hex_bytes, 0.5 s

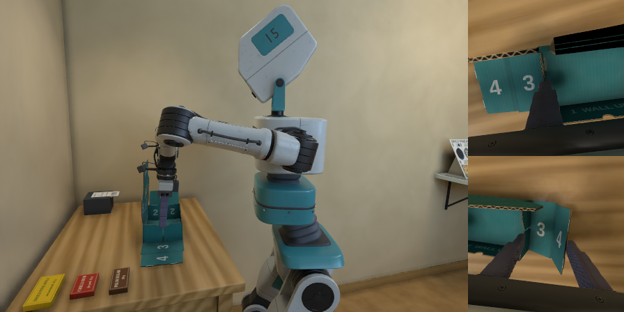R -306 348 1197, 3 99 -14, -17 15 97, 77. L -245 397 931, -8 100 -1, -23 0 97, 0. Base. Camera 468, 0 16 99, 100 -2 0

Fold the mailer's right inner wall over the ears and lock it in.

7DE5767356C781C800667800800800800800800FFF800800800
